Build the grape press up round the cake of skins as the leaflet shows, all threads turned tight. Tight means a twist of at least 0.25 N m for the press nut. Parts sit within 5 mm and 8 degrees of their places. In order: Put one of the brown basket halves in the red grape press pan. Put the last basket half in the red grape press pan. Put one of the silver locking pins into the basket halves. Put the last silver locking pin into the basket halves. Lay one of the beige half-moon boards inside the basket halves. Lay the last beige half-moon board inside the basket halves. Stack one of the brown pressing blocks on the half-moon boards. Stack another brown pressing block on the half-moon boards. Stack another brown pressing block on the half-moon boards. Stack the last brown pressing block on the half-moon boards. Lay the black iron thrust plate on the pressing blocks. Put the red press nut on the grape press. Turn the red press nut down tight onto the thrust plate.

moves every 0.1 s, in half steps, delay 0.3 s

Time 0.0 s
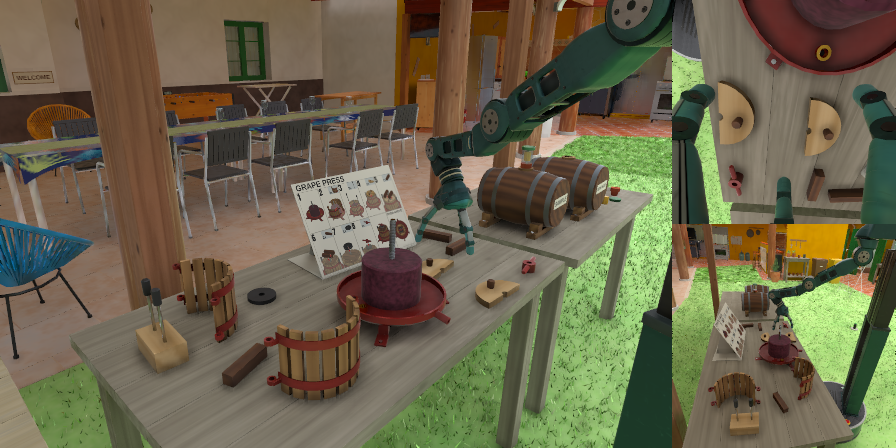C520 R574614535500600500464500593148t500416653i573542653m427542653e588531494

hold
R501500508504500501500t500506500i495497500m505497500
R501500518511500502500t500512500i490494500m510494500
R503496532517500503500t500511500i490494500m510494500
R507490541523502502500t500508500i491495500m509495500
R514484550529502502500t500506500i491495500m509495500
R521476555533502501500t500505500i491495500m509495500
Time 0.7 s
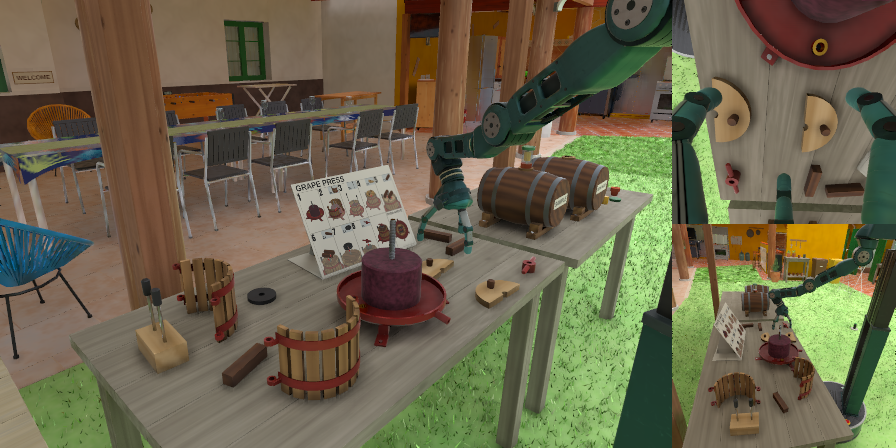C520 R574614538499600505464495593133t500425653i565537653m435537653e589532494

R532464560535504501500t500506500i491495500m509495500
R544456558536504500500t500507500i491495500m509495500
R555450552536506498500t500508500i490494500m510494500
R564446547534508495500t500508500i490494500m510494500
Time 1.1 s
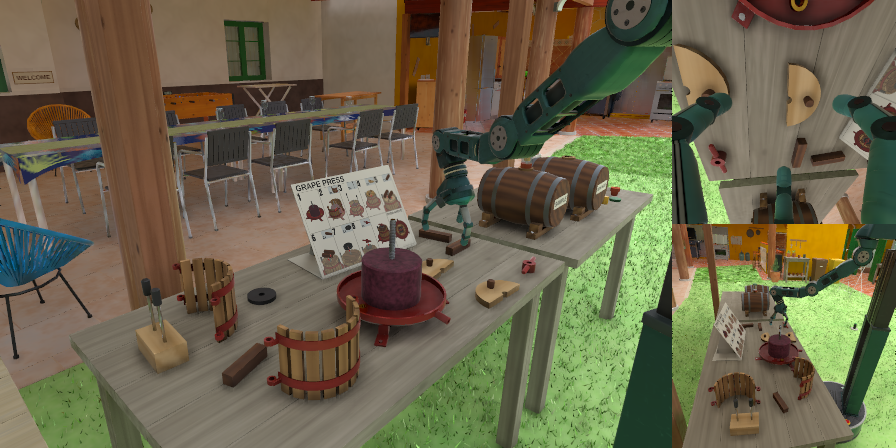C520 R576610548498598522465479591113t500433653i555532653m445532653e592539489

R563448541532508495500t500508500i490494500m510494500
R554458536528508496500t500508500i490494500m510494500
R539472530522506499500t500508500i489494500m511494500
R524482525514504500500t500510500i489494500m511494500
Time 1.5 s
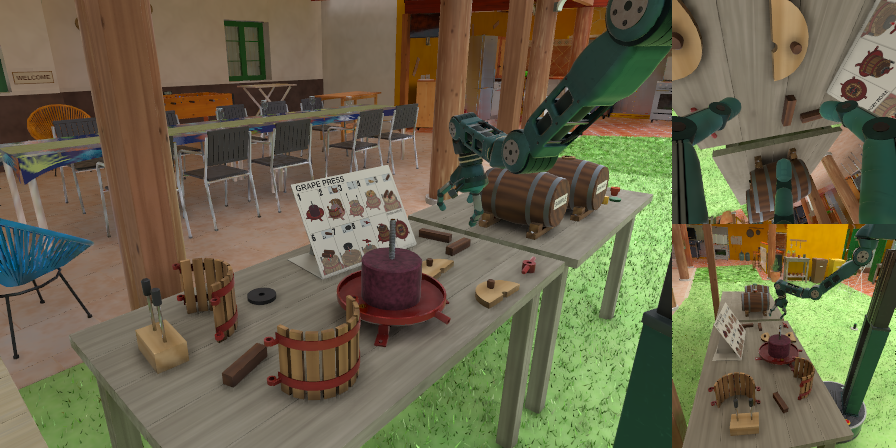C520 R589599560501588547468456584086t500443653i542524653m458524653e597545485

R510490515510502500500t500512500i490494500m510494500
R503494508t500512500i495497500m505497500
Rt500513499i496498499m504498499
R500500500t500504499i494497498m506496498
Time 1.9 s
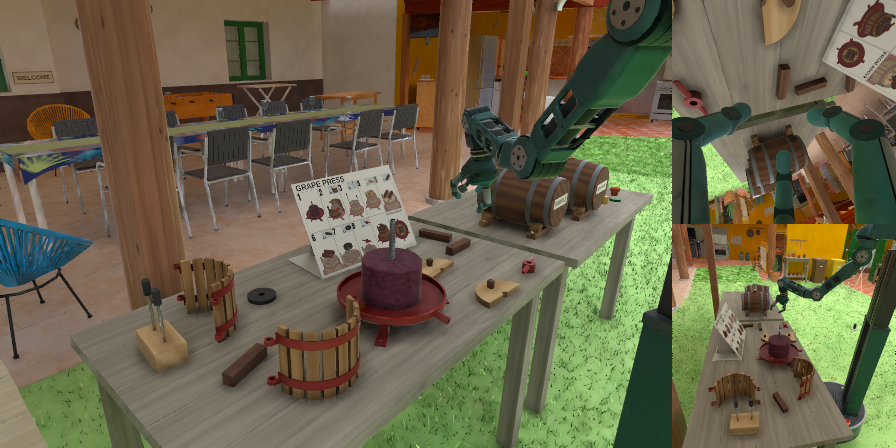C520 R596593566504581559471445578059t500455653i529517653m471517653e601548482

Rt500501500i499499500m501499500
Rt500504500
Rt500510497i491495496m509495496 B500500506
Rt500501500i501500500m499501500 B500500519
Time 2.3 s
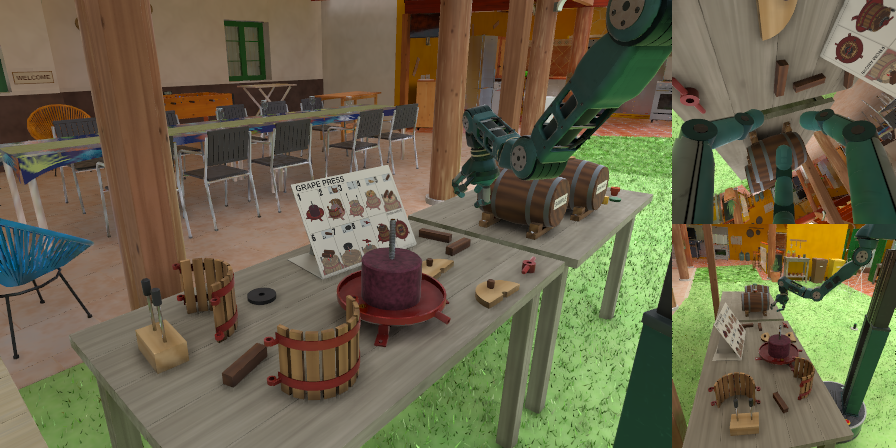C520 R596593567504580560471443577041t500467652i523513652m477513652e601548482

R498500498t500500501 B500500537
R496500499 B500500552
R494500499500498498500 B500500564
B500500571
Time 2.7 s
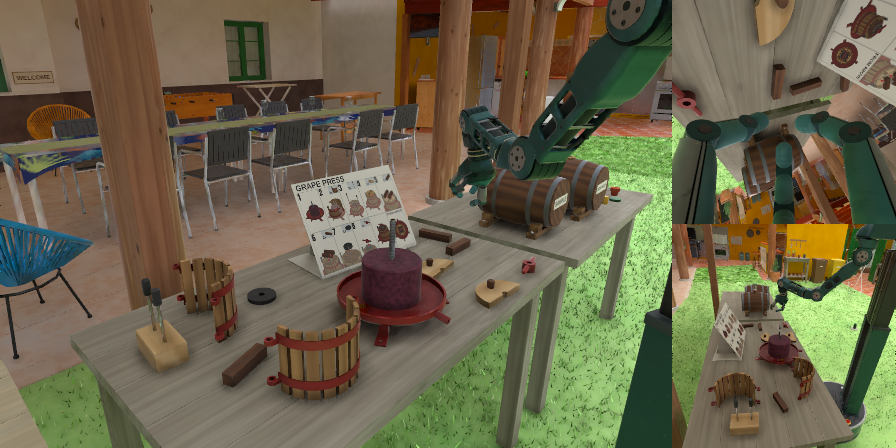C520 R592593566502580560469444576034t500471652i521512651m479512651e600548482

B500500575
B500500575
B500500570
B500500560
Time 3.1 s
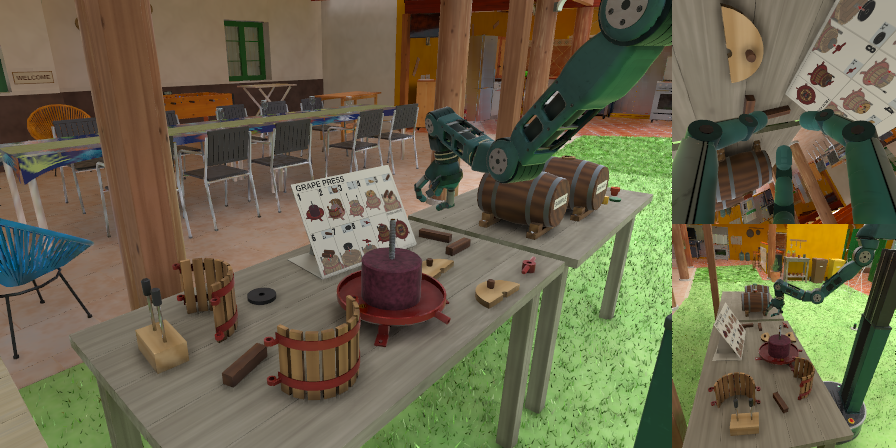C520 R563593558491580559454444569040t500471653i524514652m476514652e588548478

B500500548
B500500533
R502500502 B500500517
R504500501 B505500510
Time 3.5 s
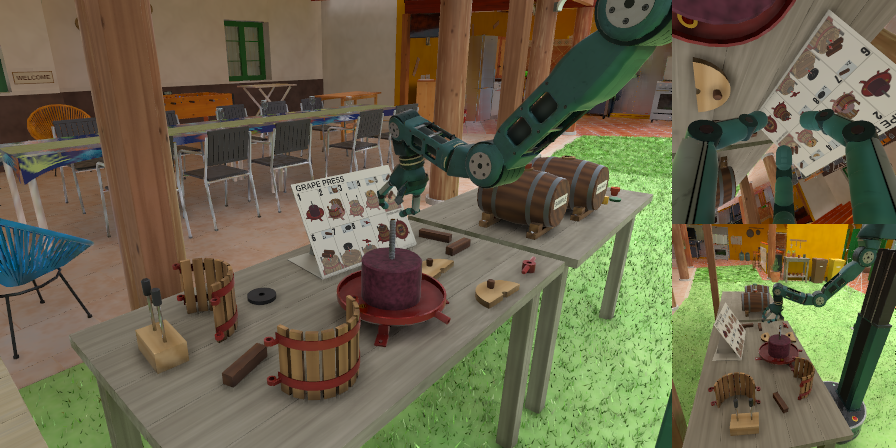C520 R536593545480580557442444559040t500471653i524514652m476514652e575548470

R505500503 B515500517
B529501532
R492504503 B542502548
R486506502 B553503560
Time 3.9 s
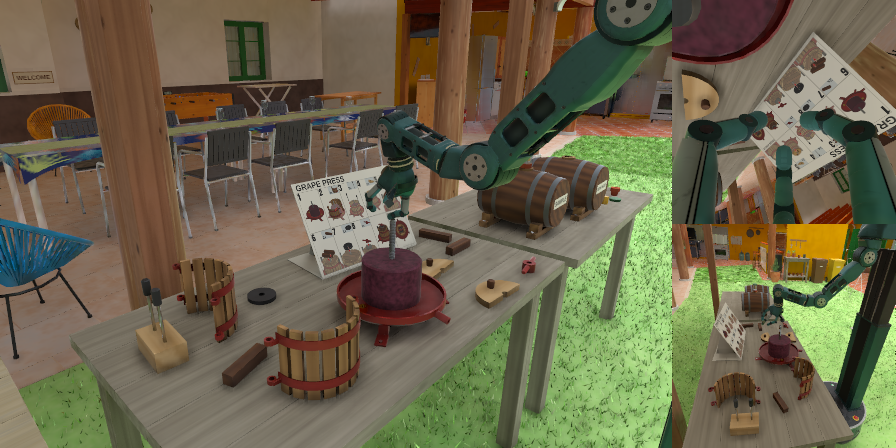C520 R528592541477580556439444556040t500471653i524514652m476514652e570548467

B560504568
B565504575
B566504576
R501498496 B565505576
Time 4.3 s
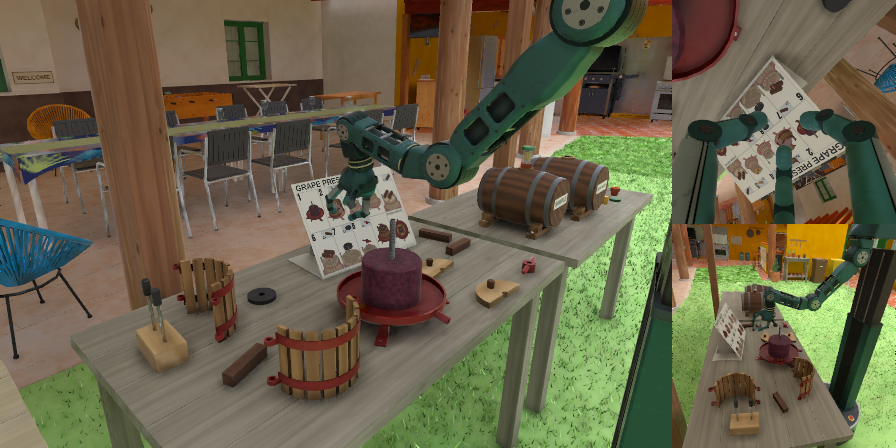C520 R496593538469580551432444547040t500471653i524514652m476514652e552548471

B561504572
B554503562
B545502549
R506496499 B533502538
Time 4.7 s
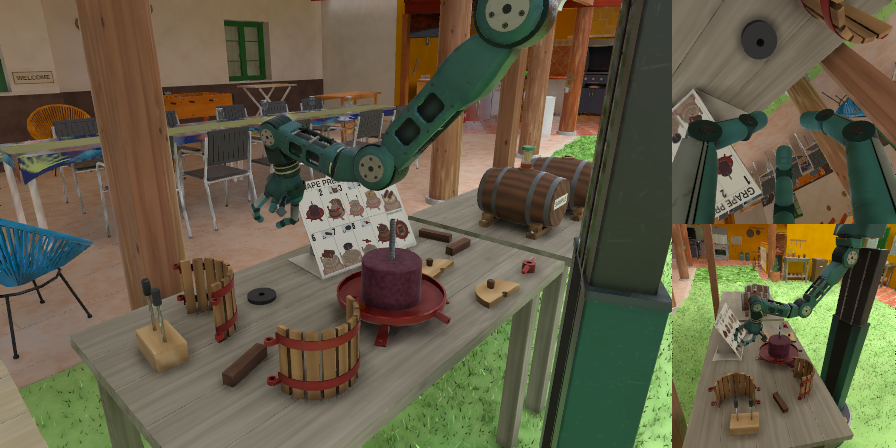C520 R449593524459580543423444531040t500471653i524514652m476514652e519548471

R510494500 B520501523
hold
R511496502
hold
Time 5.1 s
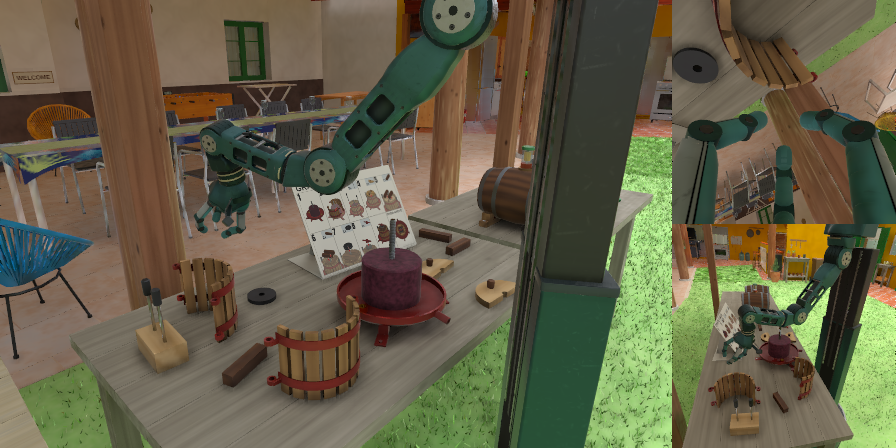C520 R423593512454580538420444521040t500471653i524514652m476514652e496548467

R502498502
R496502501500502500500
hold
hold
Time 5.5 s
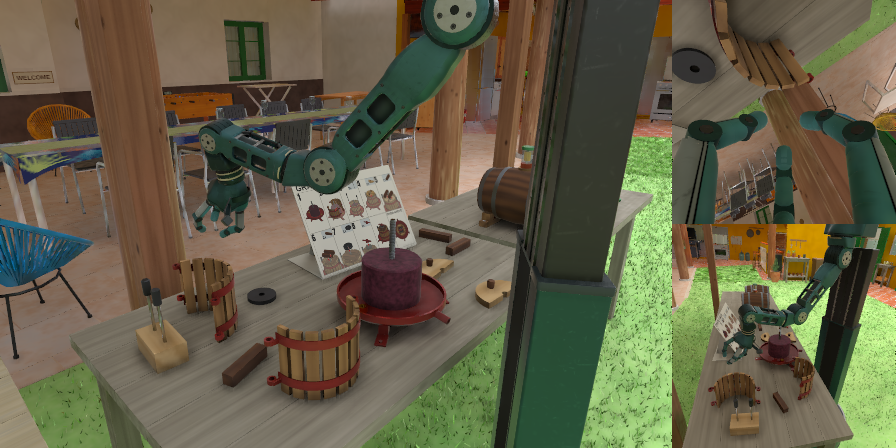C520 R422592511453580538420444520040t500471653i524514652m476514652e494548466

hold
hold
hold
R510514500497502494500
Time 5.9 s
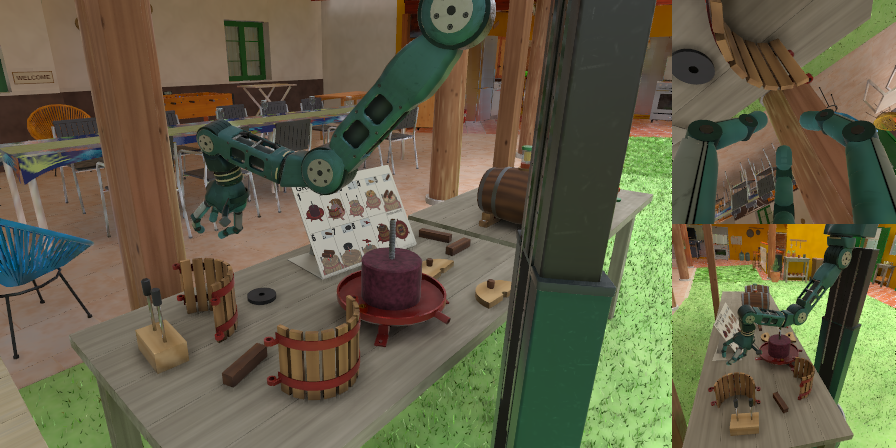C520 R421593511454580538420444521040t500471653i524514652m476514652e494548466

R524530500494504489500
R538548498491506483500
R541560493489506481500
R531556493492504485500
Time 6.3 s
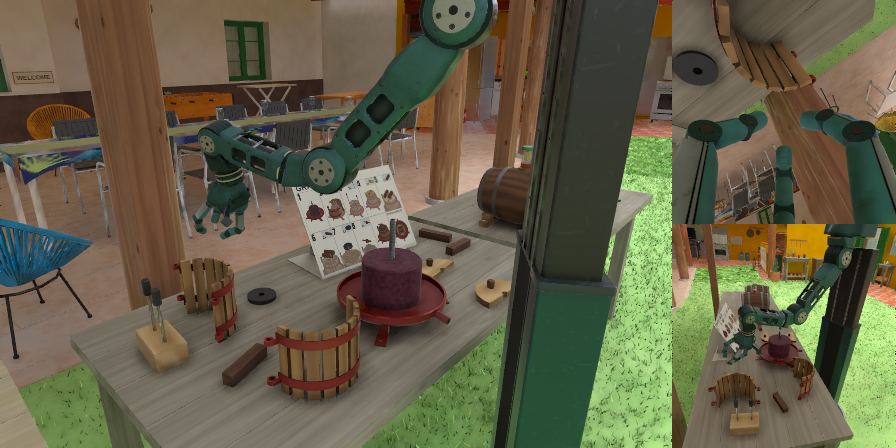C520 R423595511456582537419446522040t500471653i524514652m476514652e494548466

R517544495
R506524499
hold
hold
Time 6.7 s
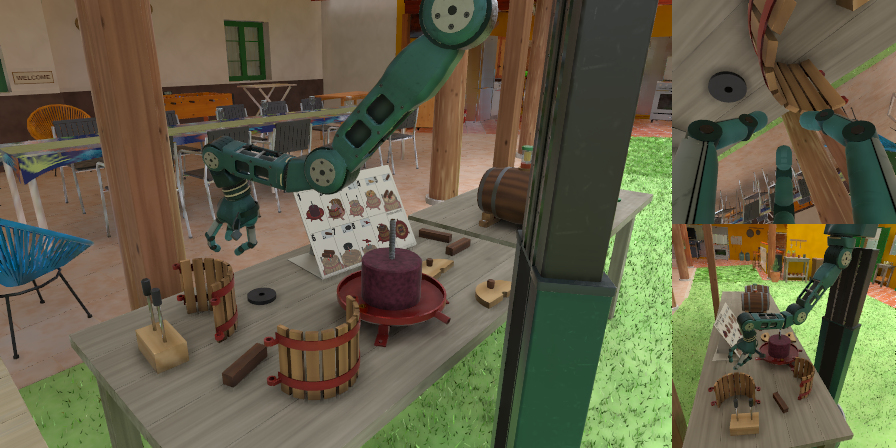C520 R430606510466588534414456528040t500471653i524514652m476514652e495548467

hold
R496514499
R494532499498500498500
R494544499
R496544501
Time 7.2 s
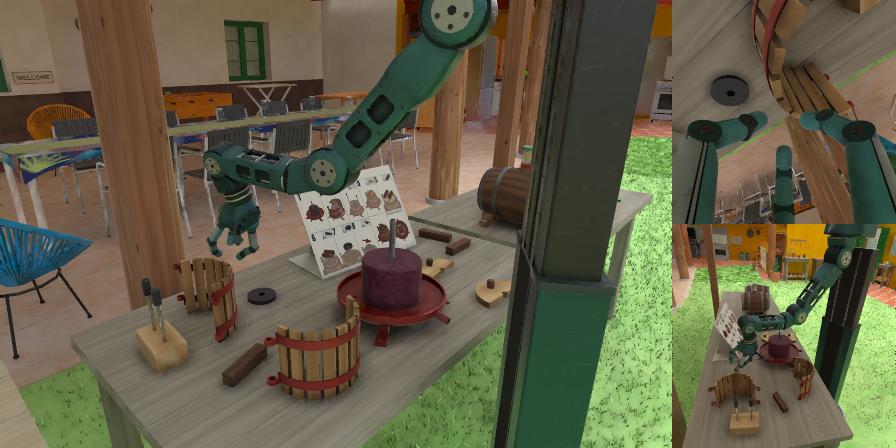C520 R431608510466588534414457528040t500471653i524514652m476514652e495549467

R500540500
R500532500t500503500i498499500m502499500
R500520500t500505500i496498500m504498500
Rt500505500
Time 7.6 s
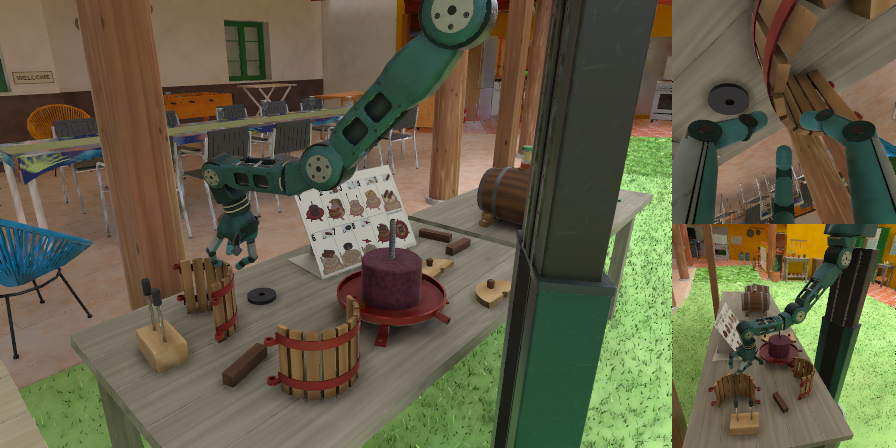C520 R430615510467589533414458528040t500471653i524514652m476514652e493547468

R500502500t500505500i496498500m504498500
Rt500505500i496498500m504498500
Rt500505500i496498500m504498500
Rt500505500i496498500m504498500
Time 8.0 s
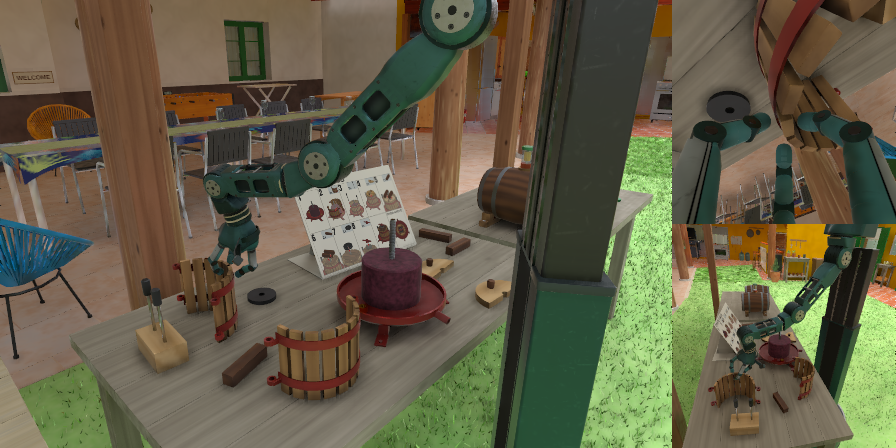C520 R430620510467588533414457528033t500476653i521512652m478512652e492546468

Rt500505500i496498500m504498500
Rt500505500i500500499m504498500
Rt500505500i500500499m504498500
Rt500505500m504497500
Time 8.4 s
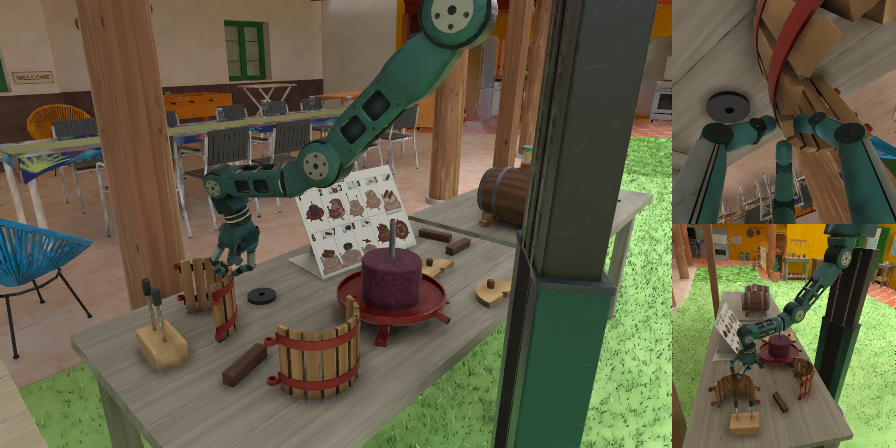C520 R430620510467588533414457528022t500482653i518510653m483510652e492545469

Rt500505500m504497500
Rt500505500m505497500
Rt500506500m505497500
Rm505497500
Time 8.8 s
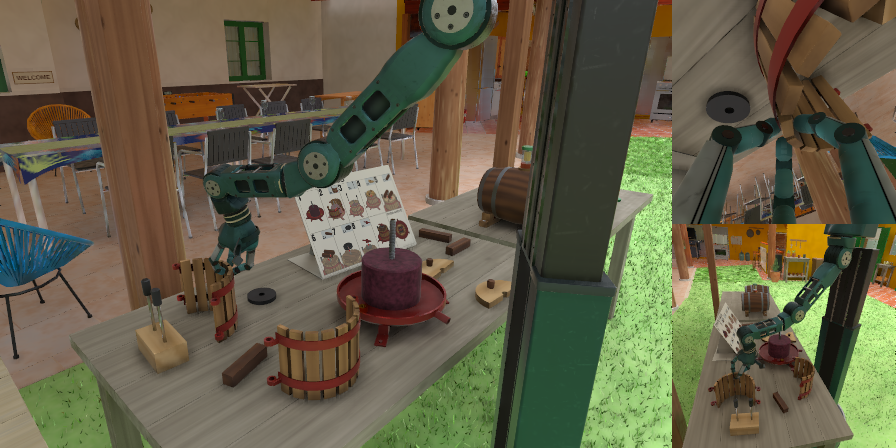C520 R430620510467588533414457528015t500488653i518510652m487507653e492545469

Ri500500501m505497500
Rt500513492i486492493m514492490
Rt500523484i473484482m526485477
Rt500527481i469482477m530483472
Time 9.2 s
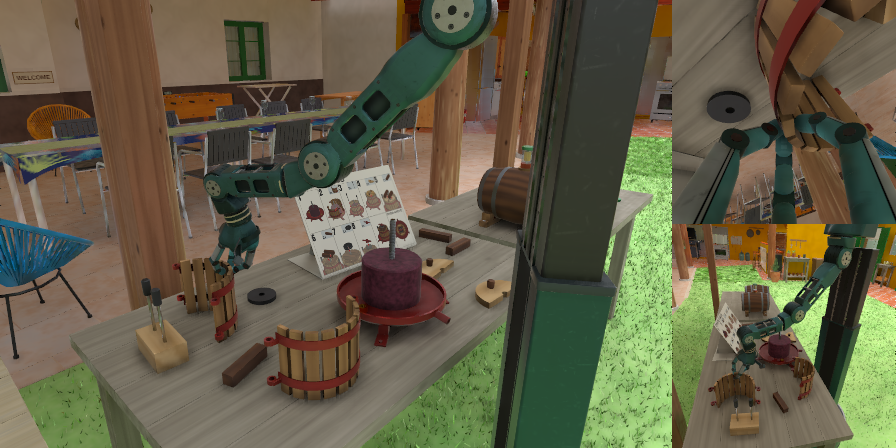C520 R430620510467589533414457528009t500493654i518511652m492505653e492546469

Rt500522485i475485483m524486479
Rt500521486m524486480
hold
hold
hold
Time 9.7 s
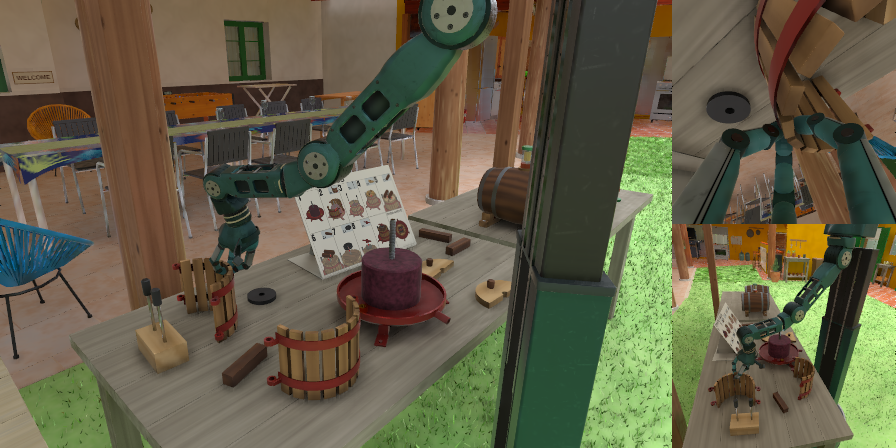C520 R430620510467589533414458528004t500495652i516509651m494503652e492545469

R500496500
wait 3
R502480500
R502458500
R505432505500498500500t500523485i473485482m525485479
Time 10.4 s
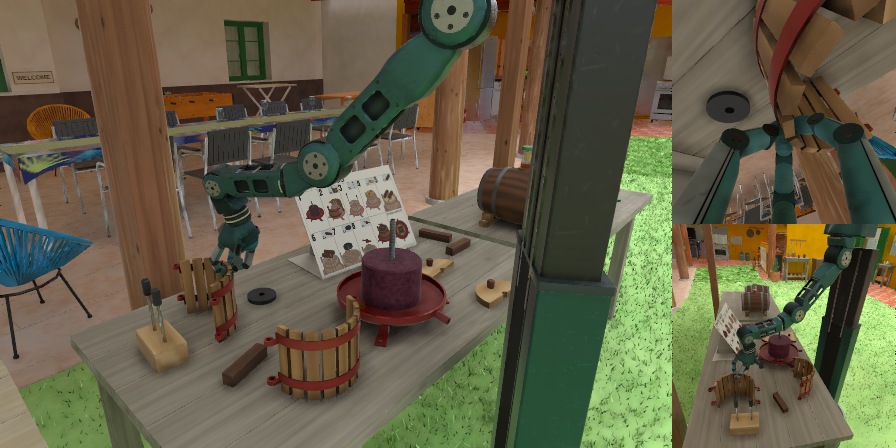C520 R430620510467589533414458528004t500494652i516509651m494503652e492545469

R510418515500492500500t500525483i470483478m528484475
R520418539502482500500t500528480i467481475m531482471
R528432562502470500500t500529478i466480472m532481468
R540454575501464496500
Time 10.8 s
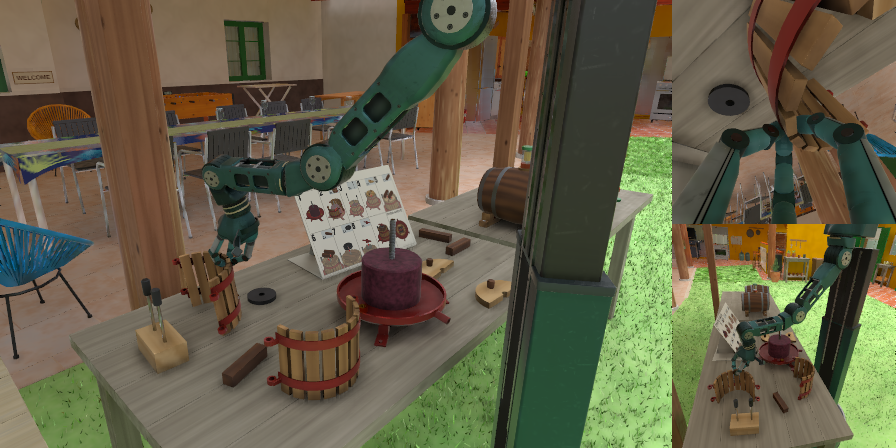C520 R430613510467589533414458528004t500495652i516509652m494503652e493547468

R552472575500462490500
R564482569498464486500
R569484564494464485500
R572484557492466485500
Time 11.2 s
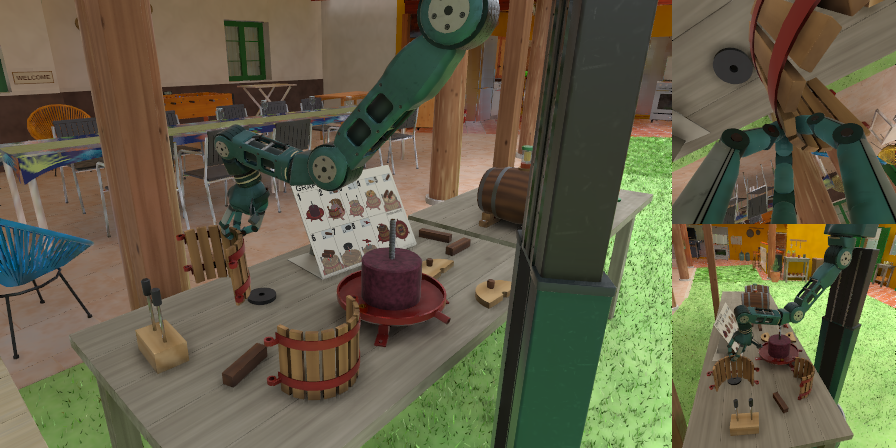C520 R435599521463589527410459511003t500495652i516509652m495503651e497548473

R572484557490466487500
R570484560491464491500
R565484565493462493500
R561484565493460497500
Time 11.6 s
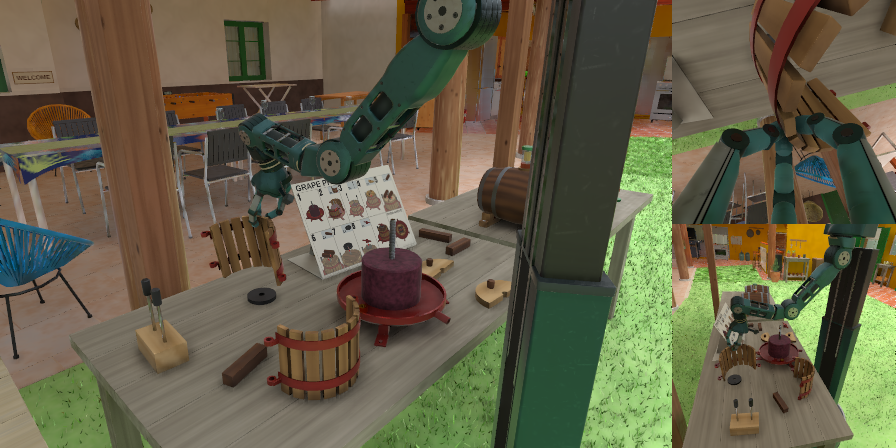C520 R449596534467593515406468488003t500495652i516509652m495503651e501547481

R560484561493460497500
R562484557494462499500
R562486549494462501500
R565490540494462503500
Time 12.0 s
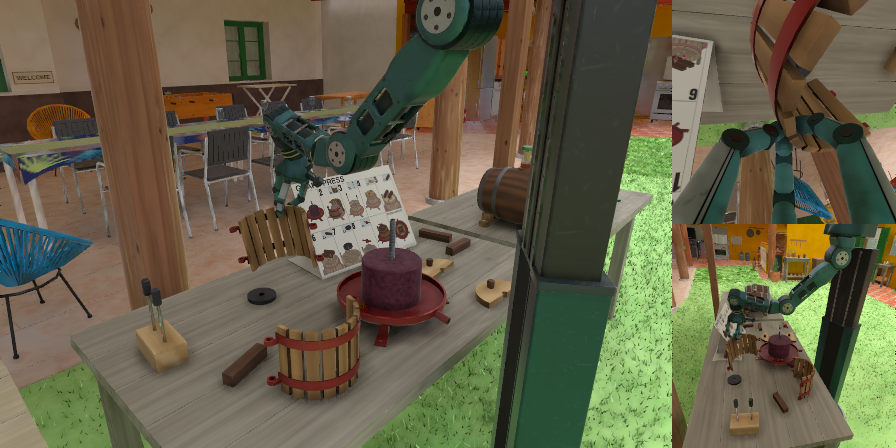C520 R462594546469595501411472466003t500495652i516509652m495503651e506544490

R564492532494462503500
R566496520494462503500
R566500508493462505500
R565508488493464505500
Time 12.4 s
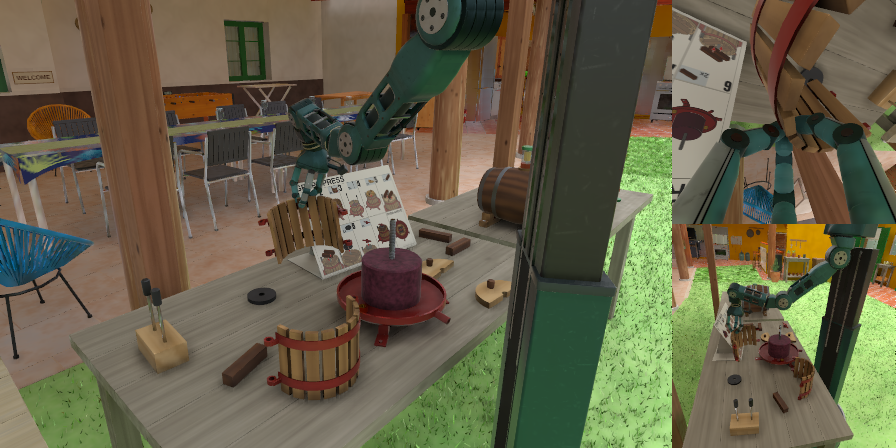C520 R475592557471595488423469444003t500495652i516509652m495503651e512541497

R562510470493466505500
R559516452495468507500
R554518443495472507500
R553520437493474507500
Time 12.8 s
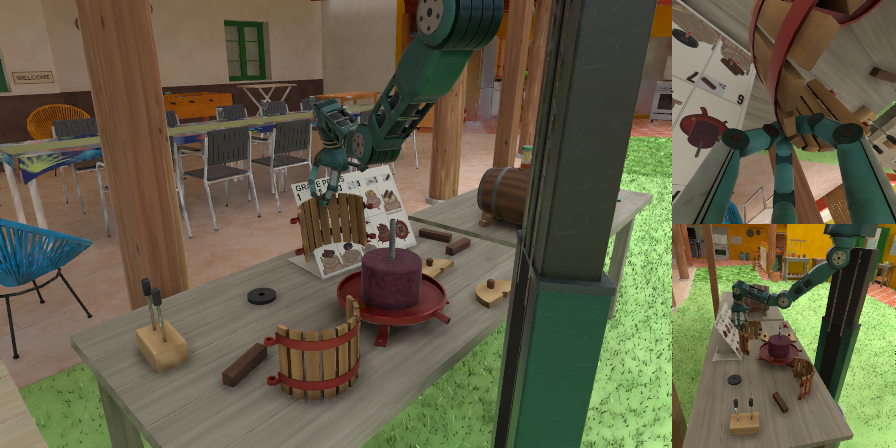C520 R488592558472593476442464427003t500495652i516509652m495503651e520543499

R551520435493476507500
R549520438493476507500
R546520442493478507500
R537514454495482505500
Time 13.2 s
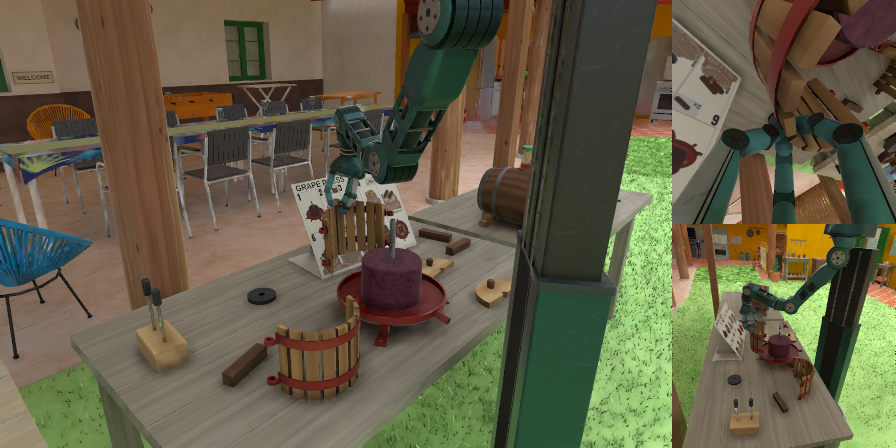C520 R500596547474591468460459418003t500495652i516509652m495503651e528552491

R527510467496488503500
R513504482
R505500495498498500500
R500498500
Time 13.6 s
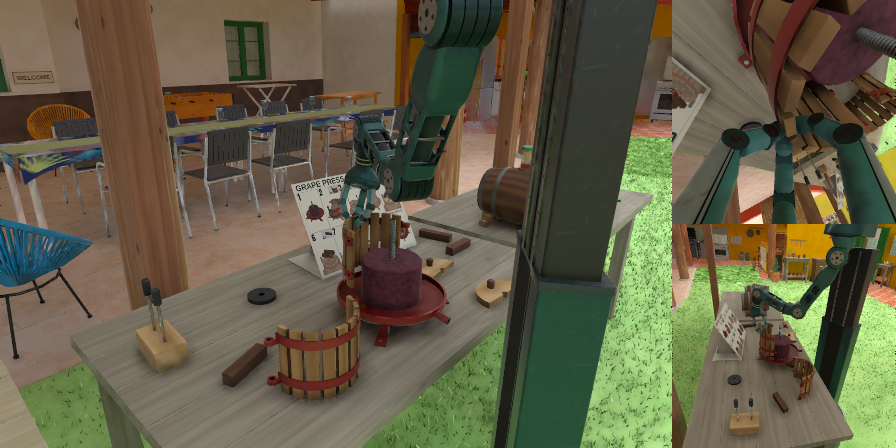C520 R509600536474588461475455415003t500495652i516509652m495503651e535559482

hold
hold
hold
hold
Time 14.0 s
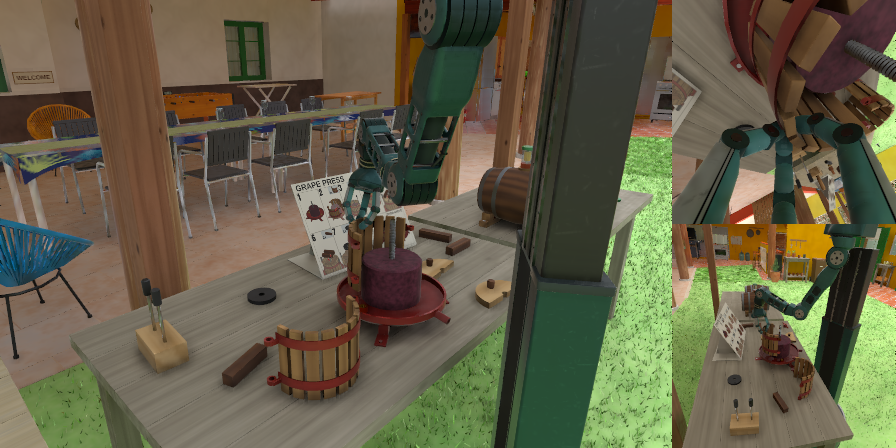C520 R511601533475588459478454414003t500495652i516509652m495503651e536560480

hold
R500500500
hold
hold
hold
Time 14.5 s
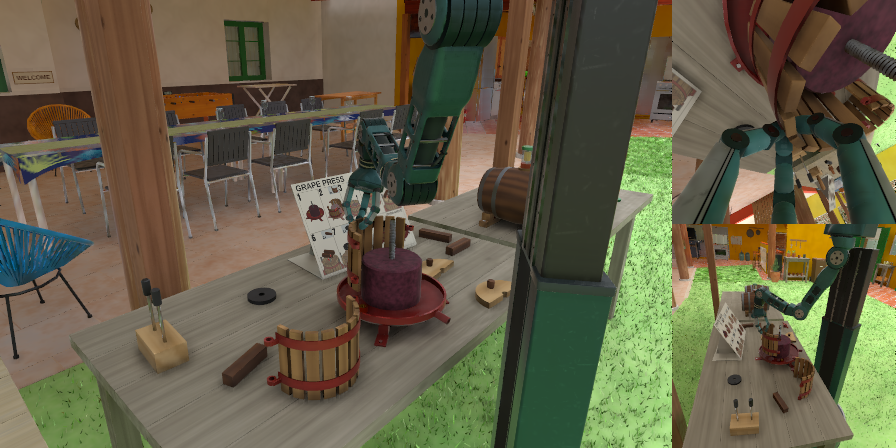C520 R510601533475588459478454414003t500495652i516509652m495503651e536560480

R510504488498498498500
R519510479499498496500
R522518474
R517520481499500496500
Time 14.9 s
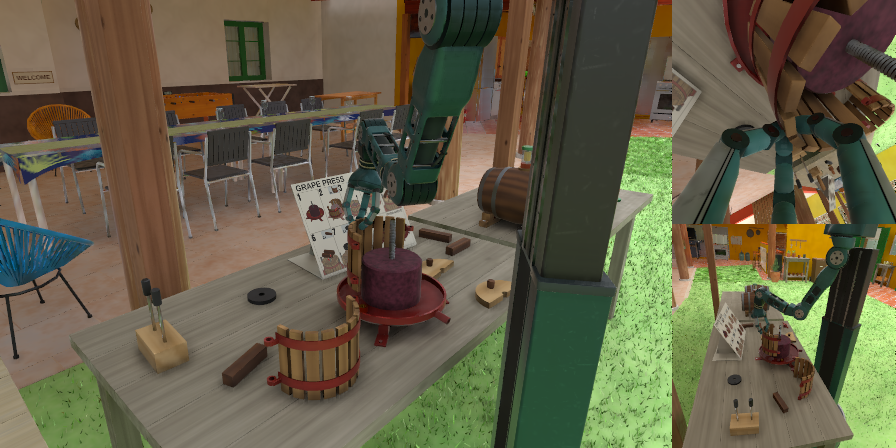C520 R510601533475588459478454414003t500495652i516509652m495503651e536560480

R512522488
R505520495
R502518498
R500514498
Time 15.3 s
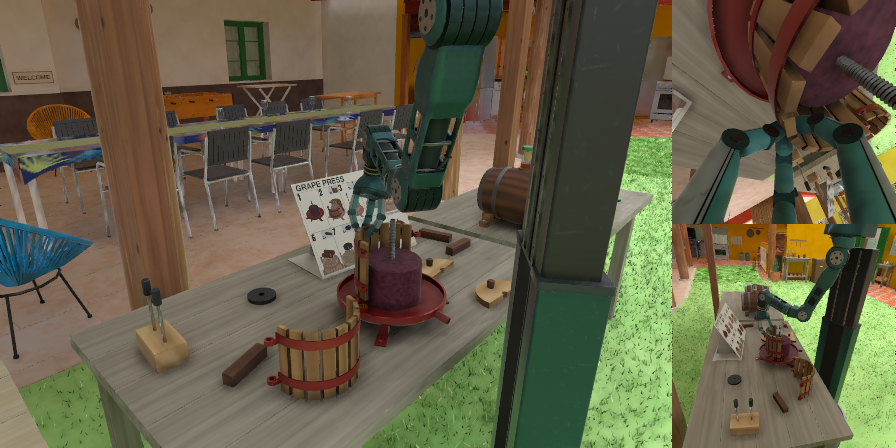C520 R514605529477588459477454414003t500495652i516509652m495503651e538562475

R500506500
hold
hold
R500498500502500500500t500528479i467481473m532482469
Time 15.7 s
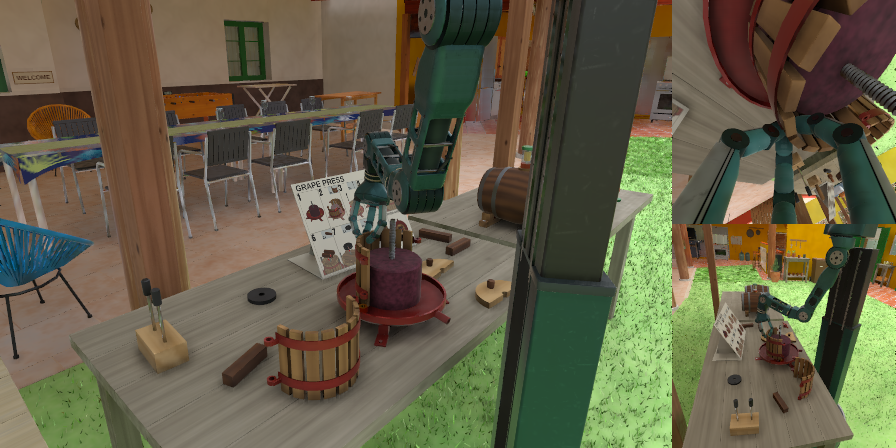C520 R515609529477588458477454414003t500495652i516509652m495503651e538563474

Rt500518487i474485482m522487480
Rt500497497i491495495m501499495
Rt500483500i504502500m485508501
Rt500481501i506504501m484509502
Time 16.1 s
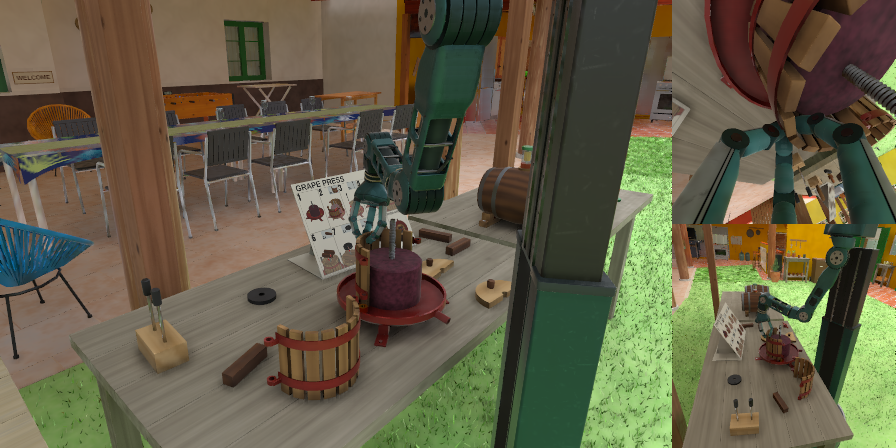C520 R515609529477588459477455414004t500495652i516509652m495503651e538563474

R500498500t500482502i507504501m485509503
Rt500493501i504502501m493504502
Rt500499500
Rt500502500i499500500
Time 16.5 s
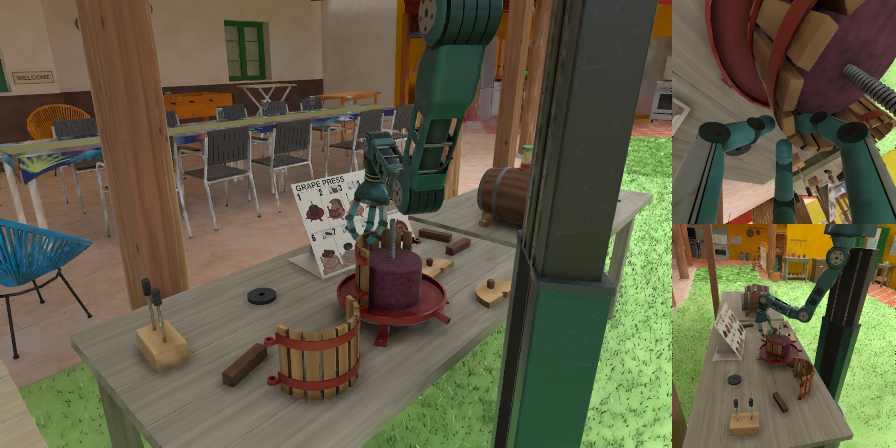C520 R515609529477589459477455414028t500477652i520512652m482510652e538563474

hold
Rm501500499
hold
R500498500
R500488500
R500478500
R500464500
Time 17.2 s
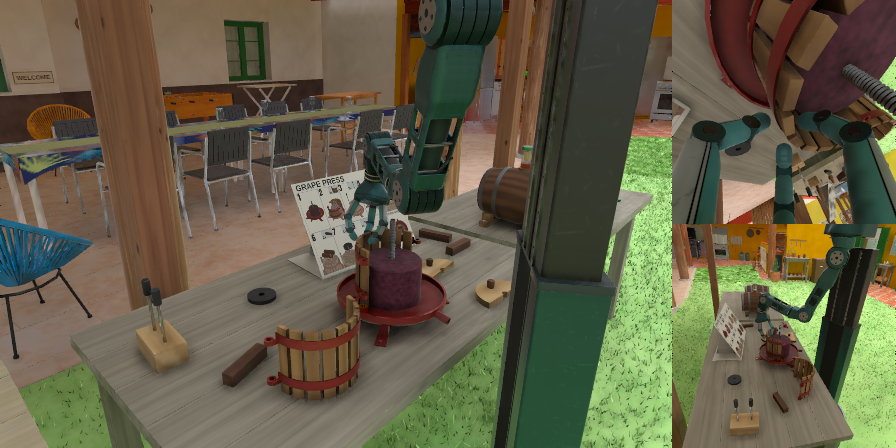C520 R515609529477588459477455414034t500475652i522513653m478513652e538563474

R494456501
R465456510508500497500
R434466519513500492500t500497500i503501500m497502500
R417490523519498489500
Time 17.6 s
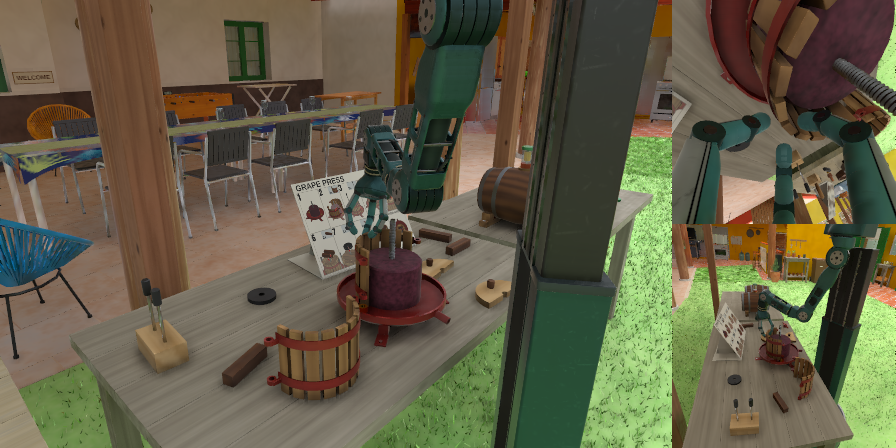C520 R515604529477589460477455414034t500475652i522513653m478513652e538563474

R417512523519498491500
R432520519515500494500
R456516513512500496500
R479508507506500497500
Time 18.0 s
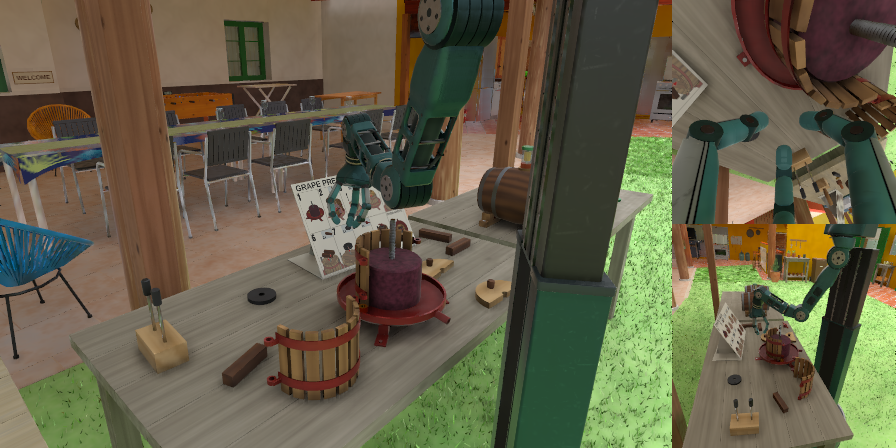C520 R502599533483593468476465410039t500472652i524514653m476514652e532561477

hold
hold
hold
B499500502
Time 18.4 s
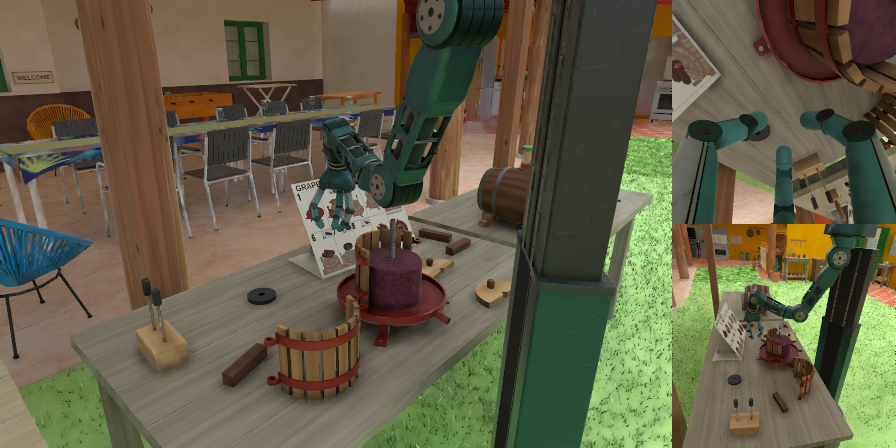C520 R494602535486596474475471408040t500472652i525514653m475514652e527560477

B494500509
B487500520
B480499535
R504498497 B474499550
B468498561
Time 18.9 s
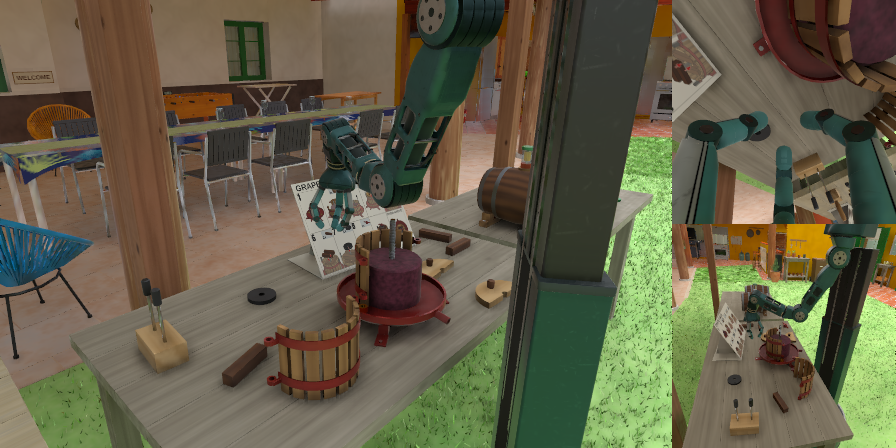C520 R494602535486596474475471408040t500472652i525514653m475514652e528560477

B462497571
R500500498 B457496579
B453495584
B450494588
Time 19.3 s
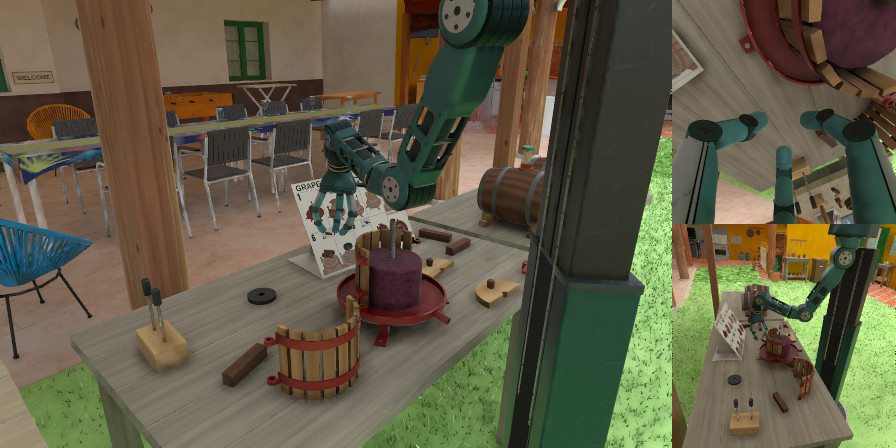C520 R495602526488596473484471406040t500472652i525514653m475514652e534560472

B447494590
B446493590
B445493589
R500500500 B446493587
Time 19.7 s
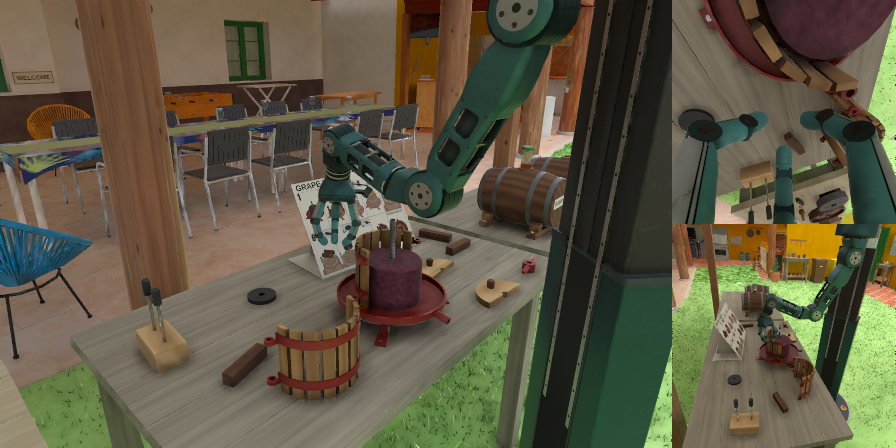C520 R496602506494596471504471404040t500472652i525514653m475514652e546560461

B447494582
B450494577
B453495571
R498500502 B457495564
